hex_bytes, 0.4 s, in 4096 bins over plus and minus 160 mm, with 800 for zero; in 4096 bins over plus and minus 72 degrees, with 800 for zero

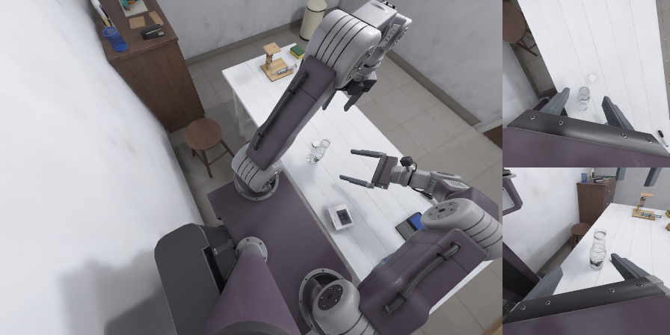R 401 640 261, -68 56 48, 46 -17 87, 110. L 327 521 455, -1 100 0, 100 1 -6, 74. Camera 826, 0 93 36, 100 0 0

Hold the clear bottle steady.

692861A626AE9989B20007D792FA117FB7FF5EE53C
